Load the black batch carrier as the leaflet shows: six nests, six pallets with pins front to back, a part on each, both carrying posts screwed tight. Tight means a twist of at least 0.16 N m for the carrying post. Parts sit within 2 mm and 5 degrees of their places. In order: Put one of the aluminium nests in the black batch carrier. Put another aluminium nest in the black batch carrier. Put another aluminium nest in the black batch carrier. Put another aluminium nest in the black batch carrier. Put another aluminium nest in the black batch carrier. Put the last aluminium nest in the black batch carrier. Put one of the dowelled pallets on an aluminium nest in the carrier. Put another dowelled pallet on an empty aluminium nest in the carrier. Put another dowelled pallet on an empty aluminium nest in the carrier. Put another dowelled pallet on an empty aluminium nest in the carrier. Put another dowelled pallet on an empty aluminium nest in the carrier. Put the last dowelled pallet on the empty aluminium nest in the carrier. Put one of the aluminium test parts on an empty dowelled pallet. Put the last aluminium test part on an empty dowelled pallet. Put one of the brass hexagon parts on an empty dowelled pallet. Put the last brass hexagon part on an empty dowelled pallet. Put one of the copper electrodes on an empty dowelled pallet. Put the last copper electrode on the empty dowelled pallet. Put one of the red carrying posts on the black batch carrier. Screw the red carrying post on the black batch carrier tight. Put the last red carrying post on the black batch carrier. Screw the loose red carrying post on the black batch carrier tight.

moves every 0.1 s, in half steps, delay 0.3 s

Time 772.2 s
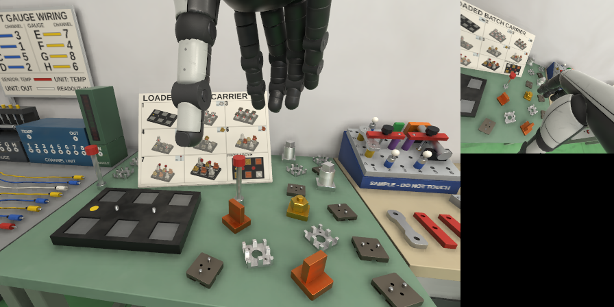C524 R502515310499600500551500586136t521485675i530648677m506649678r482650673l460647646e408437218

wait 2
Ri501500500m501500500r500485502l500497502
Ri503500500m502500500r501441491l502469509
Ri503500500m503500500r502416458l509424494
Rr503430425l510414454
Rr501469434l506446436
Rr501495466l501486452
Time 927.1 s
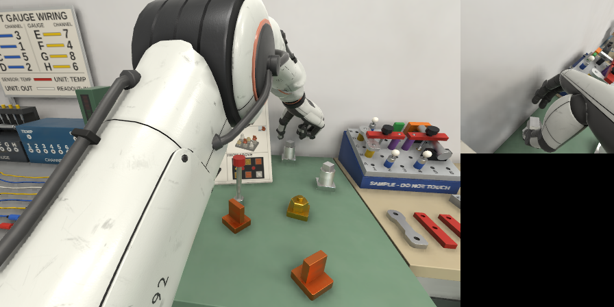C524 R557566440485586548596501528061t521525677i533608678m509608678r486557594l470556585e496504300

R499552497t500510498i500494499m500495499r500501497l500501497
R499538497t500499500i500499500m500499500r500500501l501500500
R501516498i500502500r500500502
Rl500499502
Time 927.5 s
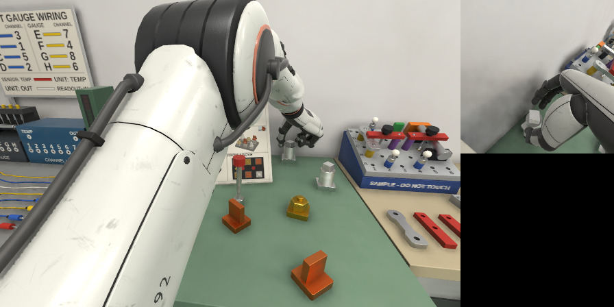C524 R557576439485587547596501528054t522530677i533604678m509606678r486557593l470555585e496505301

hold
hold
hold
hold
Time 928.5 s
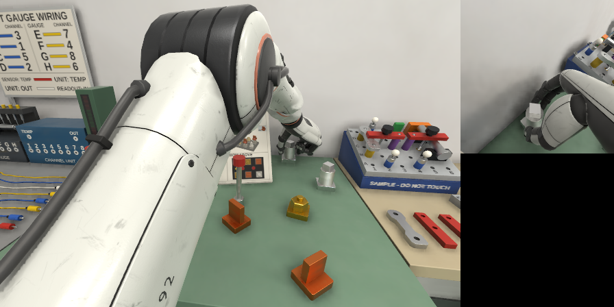C524 R557581439485587547596501528046t521533677i533601678m509601678r486557594l469555585e497506302

R499498497t500499500i500495500m500496500
Ri500495500m500496500
Ri500501500m500496500
Rt500499500i500502500m500496500
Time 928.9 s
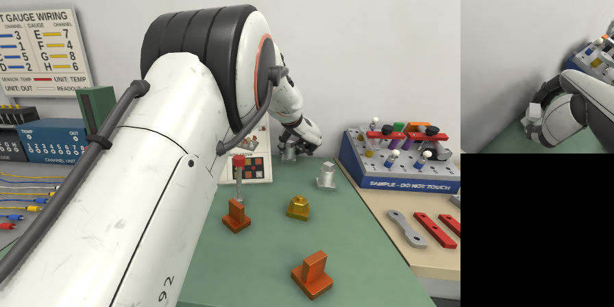C524 R557581439485587547596501528038t522537677i534596678m509597678r486557594l469555585e497506302

Rt500505499i500497499m500499499
Rt501513497i499492498m500496498r500500497l501501497
Rt501514497i499491498m500495498r500500496l501501496
Rt501511498i499494499r500500496
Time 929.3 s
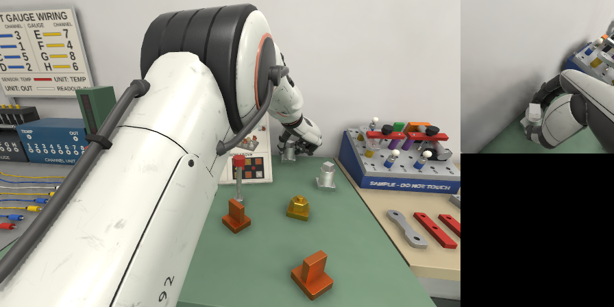C524 R557581439485587547596501528038t521534677i534595678m509593678r486557594l469555585e497506301

Rt501513497i499493498m500494498r500500496l501501496
Rt501515497i499492498m499493498r500500496
Rr500500496l501501497
Rr500501496l500501497
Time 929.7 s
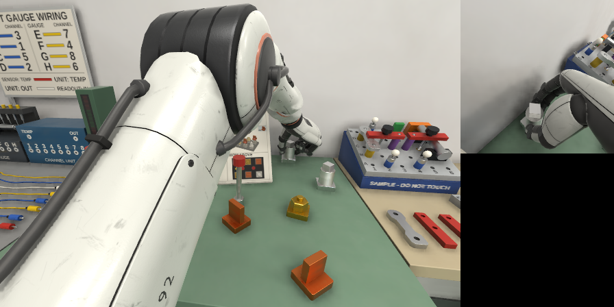C524 R557582439486587547596501528034t522537676i534592678m509593677r486557590l470556581e497506301

Rm500494498r500501496l500501497
hold
R499496497r499501496l500501497
hold
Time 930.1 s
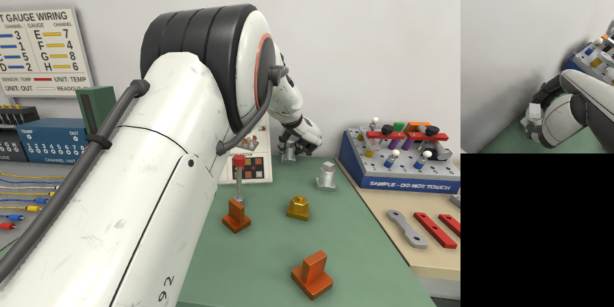C524 R557582439486587547596501528034t521537676i534592678m508592677r486557586l470557577e497506301

hold
R499480497r500502498l500501499
R500460496
R499426490t502516496i499492498r500502499
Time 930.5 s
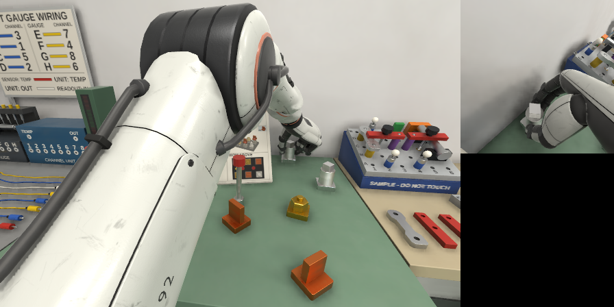C524 R557581439485587547596501528034t521537676i534592678m509592677r486559581l469559573e497506301

R495404481t502518496i499490498m500492497
R485390462t502521495i498489497m500491497
R477392443
R469406425500498500500
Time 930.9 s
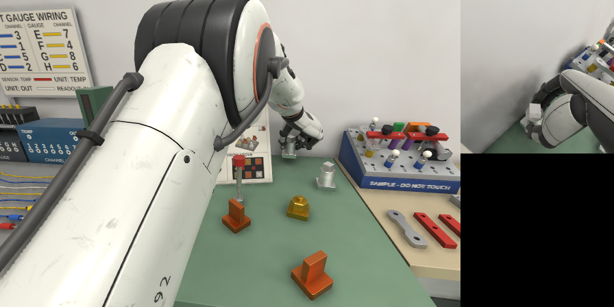C524 R557571438486587547596501528034t521537676i534592678m509592678r486560579l469560572e495501298

R461420410
R454438398497496501500
R445450394497496501500
R438464394497496501500
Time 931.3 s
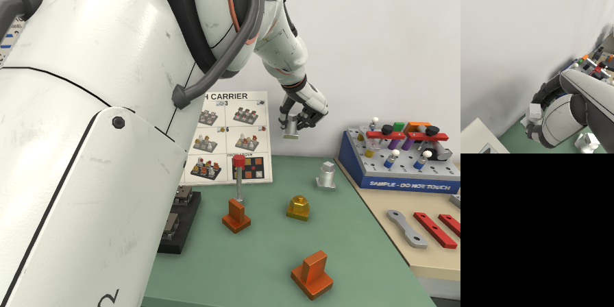C524 R553552427486587548596500528033t521537676i533592678m509592678r486561579l469560572e491490287

R432474396497496501500
R427484402496496503500
R419492404496496503500
R413496410496496503500
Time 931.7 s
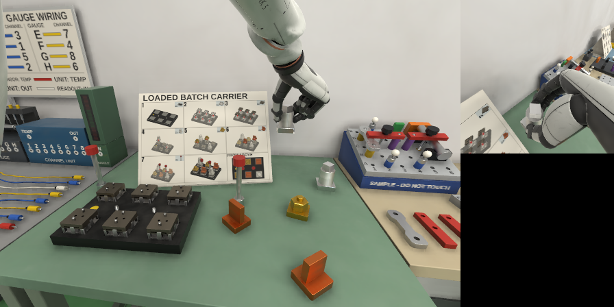C524 R539540402485586548595499530033t521537676i533592678m509592678r486561579l469560572e478475258

R407498416496494503500t504521495
R398500424
R393500433497494501500
R389502445
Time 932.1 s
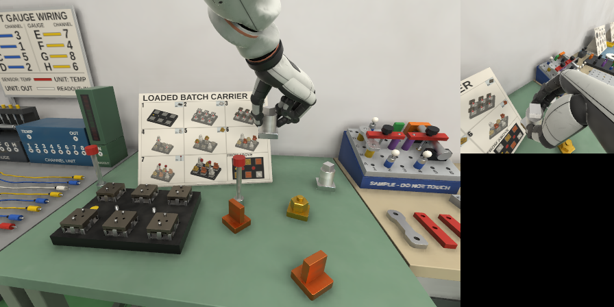C524 R521538382484586548595499532033t520537676i533592678m509592678r486561579l469560572e469472235

R384502453496494503500
R379502466
R378500477496494503500
R375504485496494503500
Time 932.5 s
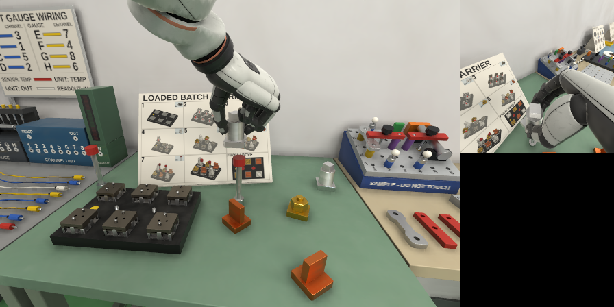C524 R501538369484586548594498534033t521537676i533592678m509592678r486561579l469560572e467473221

R373506493496494503500
R376510504498494503500
R377516511498494503500
R377524518498494503500
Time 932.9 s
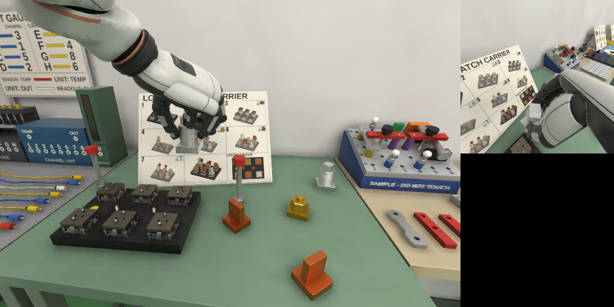C524 R471538363483587547593498537033t521537676i533592678m509592678r486561579l469560572e475474217

R380530522498494503500
R387544526498494503500
R395556528
R417570525
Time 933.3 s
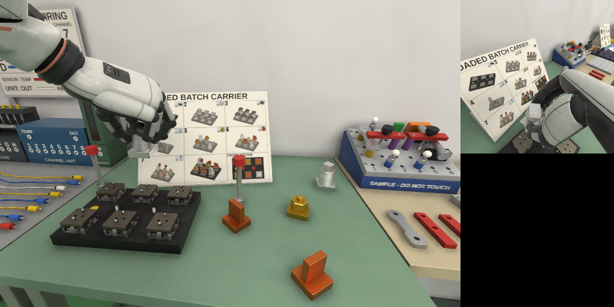C524 R447541365482587546592498539033t522537676i533592678m509592678r486561579l469560572e475473227

R442578518501496503500
R470566508
R490540501
R499518497
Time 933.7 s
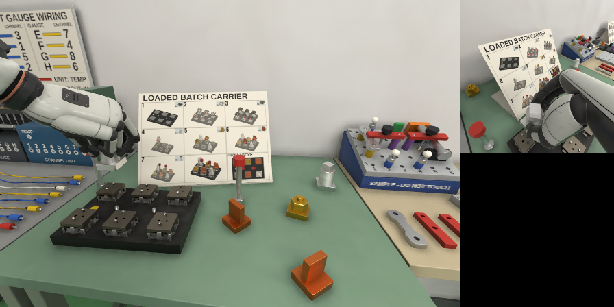C524 R425553371481587545592499540033t522537676i533592678m509592678r486561579l469560572e466472243

hold
hold
hold
hold
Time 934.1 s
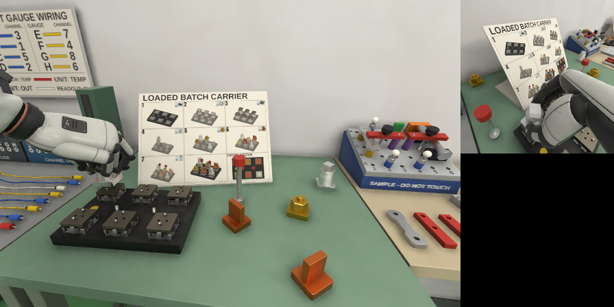C524 R421564372480587545591499541033t522537676i533592678m509592678r486561579l469560572e462473247

hold
R503498499
R504498500
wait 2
Rt502521495i499488497
hold
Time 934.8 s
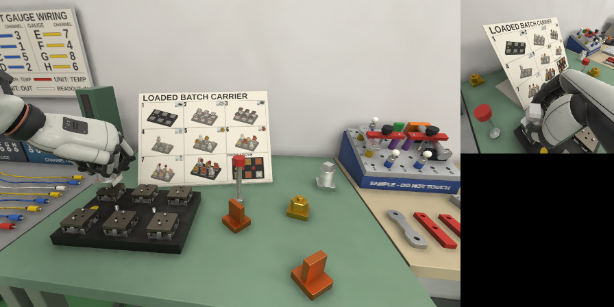C524 R421564372480587545591500542033t522537676i533592678m509592678r486561579l469560572e462473247

R502500497
R502504497
R502506497
R502506497
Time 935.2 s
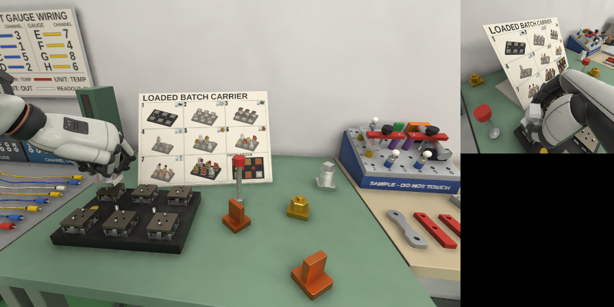C524 R421564372480587545591500542033t521537676i534592678m509592678r486561579l469560572e462473247

R501504498
R501502498
R501506498
R504514497
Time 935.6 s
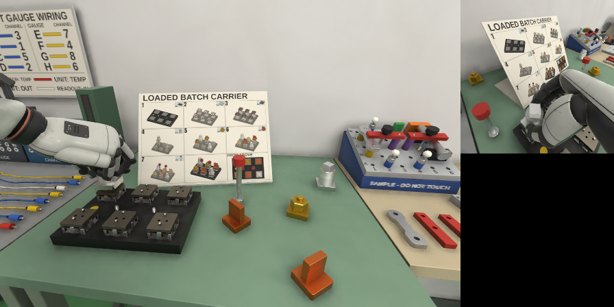C524 R421566372480587545591500542033t521537677i534592678m509592678r486561579l469560572e462473248

R503514499
hold
R501504498
hold
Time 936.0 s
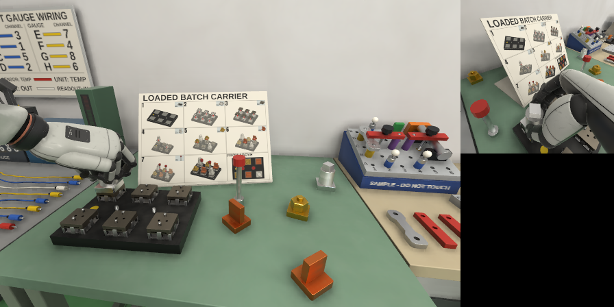C524 R421568372480587545591500542033t522537677i534592678m509592678r486561579l469560572e461473248

hold
Rt501511497i499494498m500495498
R503502499t499500500i500499500m500499500
R503500499t500499500i500501500m500501500
R501498498t500499500i500502500m500502500
Rt500499500i500502500m500503500
Rt500498500i500503500m500503500
Rt500492500i499510500m500509500r500500504l501497503
Rt500493500r500498505l500498504
Rt500496500r500497510l501497508
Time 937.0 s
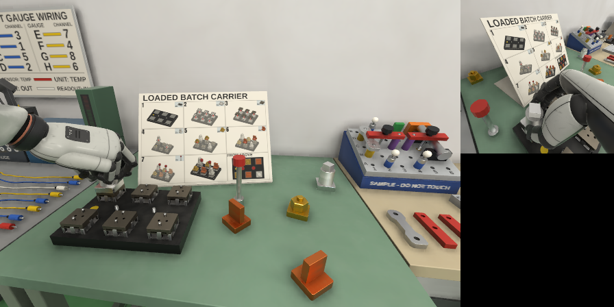C524 R421568372480587545591500542039t522535677i535595678m509595678r486561579l469560572e461473249

Rl500499505
R503496499r500500505
R503482499r500500503l500500502
R503464499r500500503l501500502
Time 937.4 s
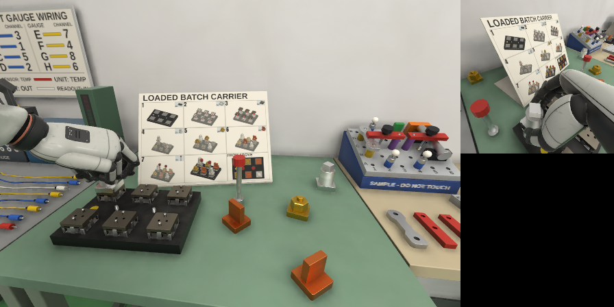C524 R421568372480587545591500542054t521529677i534604678m509604678r486558589l469556580e461473249

R503440499l501500502
R509424500r500499502l501500502
R535424503497498498500l500500502
R567434508492498498500l500499502
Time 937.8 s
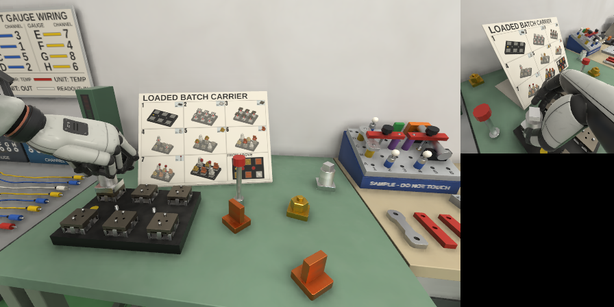C524 R421563372480587545591500542054t521529677i534604678m509604678r486558592l469556582e462473247

R596452513490498497500
R616466517491498495500
R625478518491498495500
R624486517490500494500
